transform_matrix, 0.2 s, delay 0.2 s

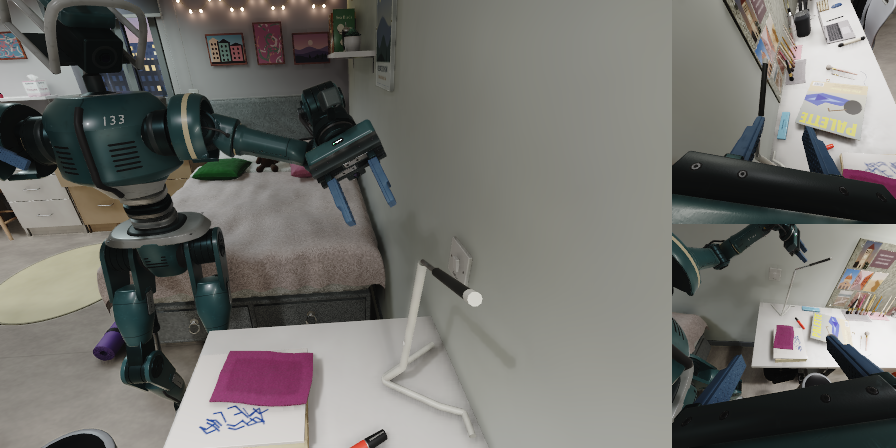R 327 -49 525, 17 85 -50, 94 0 33, 110. L 517 560 468, 79 21 -57, -8 -89 -44, 52. Camera 916 472 655, -88 9 -46, 12 99 -4
right matrix: -0.280 0.944 0.173 0.327 0.525 0.000 0.851 -0.049 0.803 0.329 -0.496 0.525; gripper: 0.110
left matrix: 0.607 -0.085 0.791 0.517 -0.399 -0.892 0.211 0.560 0.687 -0.444 -0.575 0.468; gripper: 0.052

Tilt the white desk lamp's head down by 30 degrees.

right matrix: -0.280 0.945 0.171 0.327 0.525 0.001 0.851 -0.049 0.804 0.328 -0.496 0.525
left matrix: 0.689 0.062 0.722 0.568 -0.303 -0.881 0.364 0.607 0.659 -0.470 -0.588 0.437
